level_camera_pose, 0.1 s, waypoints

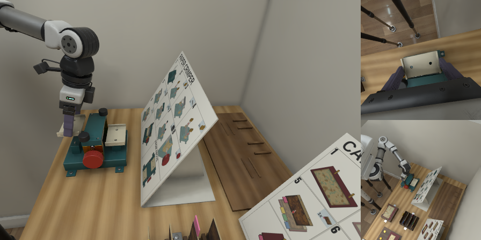R -277 358 480, -26 96 -6, -18 1 98, 89. Base. Camera 480, 4 57 82, 100 -7 0
R431590370474596494482501598089 B500500500

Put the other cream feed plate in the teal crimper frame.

R431596370475597495481501598078 B500499500
